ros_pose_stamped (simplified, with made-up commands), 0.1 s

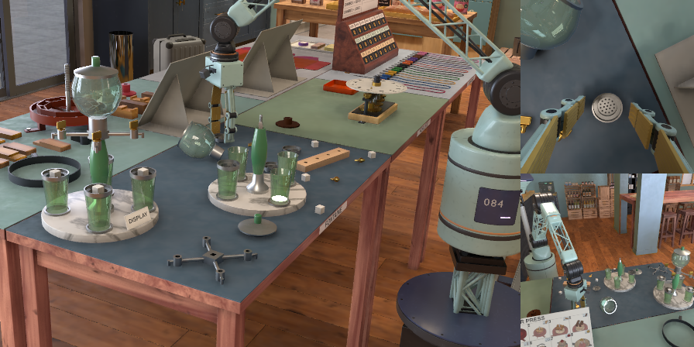R 26 -885 33, 0 0 -100, -81 -58 0, 90. Camera 2210 -547 738, -93 -9 -36, -11 99 5
pose: {position: {x: 0.0259, y: -0.8847, z: 0.0329}, orientation: {x: 0.890, y: -0.456, z: -0.001, w: 0.000}}
gripper: {position: 0.0897}

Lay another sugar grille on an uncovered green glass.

pose: {position: {x: 0.0261, y: -0.8848, z: 0.0330}, orientation: {x: 0.890, y: -0.456, z: -0.002, w: 0.001}}
gripper: {position: 0.0582}
